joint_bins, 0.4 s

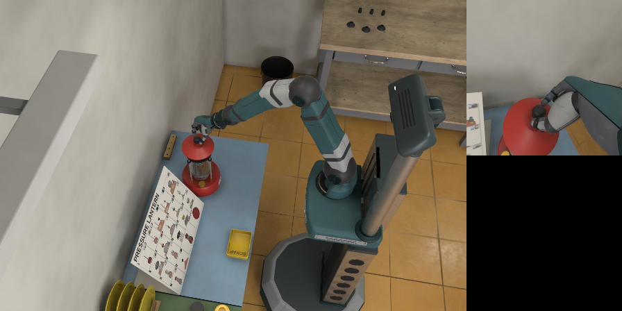R joints 19 24 116 -3 33, 607 -155 325, 26 26 -93, 71 -70 0, 20, tips 15 23 125, 15 71 125, 7 45 63. Torso joints 785. Base. Camera 281 920 1763, 10 -57 -81, -99 -16 0

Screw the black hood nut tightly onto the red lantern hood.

126 130 117 146 93 66 128 128 128 128 127 128 128 128 134 128 128 128 128
